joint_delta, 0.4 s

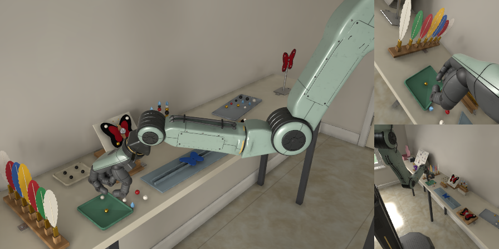R joints -45 15 82 -14 -63 24, 523 409 56, -1 0 -100, 92 40 -1, 5, tips 22 39 129, 24 74 131, 8 53 90, -13 49 80. Torso joints 753. Base. Camera -185 848 694, 62 -65 -45, -71 -70 3

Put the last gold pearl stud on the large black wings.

R493511448492542519499t500500500i501499500m500500499r500500500 B500500500
